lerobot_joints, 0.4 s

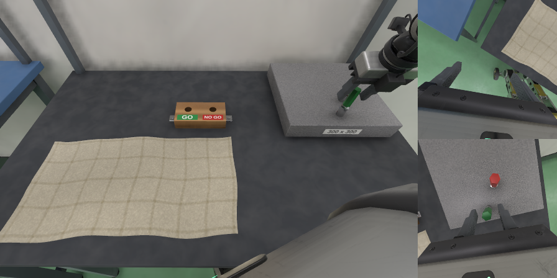R joints 64 109 -73 115 -97 64 -143, 324 -522 126, 28 -14 -95, -44 -90 0, 46. L joints 146 98 -122 122 -86 104 -159, 323 410 226, 17 -2 -98, -10 -99 0, 110. Torso joints 406. Base. Head -24 52. Camera 109 -31 452, 56 -25 -79, -41 -91 0
{"right_j1.pos": 63.6, "right_j2.pos": 108.8, "right_j3.pos": -73.4, "right_j4.pos": 115.4, "right_j5.pos": -97.3, "right_j6.pos": 64.1, "right_j7.pos": -142.5, "right_grip.pos": 42, "left_j1.pos": 145.6, "left_j2.pos": 97.9, "left_j3.pos": -121.6, "left_j4.pos": 122.2, "left_j5.pos": -86.3, "left_j6.pos": 104.2, "left_j7.pos": -159.3, "left_grip.pos": 100, "t1.pos": 406.3, "forward.pos": 0.0, "left.pos": 0.0, "turn_left.pos": 0.0, "pan.pos": -24.0, "tilt.pos": 52.0}

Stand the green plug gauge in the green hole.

{"right_j1.pos": 63.0, "right_j2.pos": 108.1, "right_j3.pos": -74.3, "right_j4.pos": 114.6, "right_j5.pos": -97.8, "right_j6.pos": 62.6, "right_j7.pos": -142.9, "right_grip.pos": 40, "left_j1.pos": 145.6, "left_j2.pos": 97.8, "left_j3.pos": -121.6, "left_j4.pos": 122.2, "left_j5.pos": -86.3, "left_j6.pos": 104.2, "left_j7.pos": -159.3, "left_grip.pos": 100, "t1.pos": 406.3, "forward.pos": 0.0, "left.pos": 0.0, "turn_left.pos": 0.0, "pan.pos": -23.9, "tilt.pos": 51.8}
